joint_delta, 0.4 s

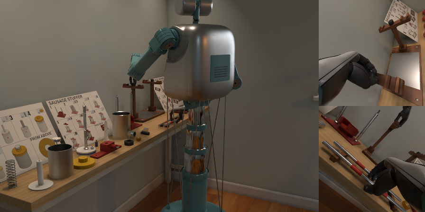R joints -12 26 -42 93 -49 -22 70, 312 -125 823, 31 11 -95, 89 33 32, 26, tips 15 26 124, 21 66 125, 4 67 126. L joints 48 6 -43 77 22 -73 22, 572 32 1073, 1 -1 -100, -94 34 -1, 11, tips 15 -34 123, 22 -56 123, 3 -65 124. Torso joints 490. Base. Camera -1257 1452 1376, 72 -66 -20, -67 -74 0

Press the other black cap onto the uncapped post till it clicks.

R503502497502506497497501t500500500i500500500m500500500 L498499499490502501498489t503475490i498512495m501510497 B500500500
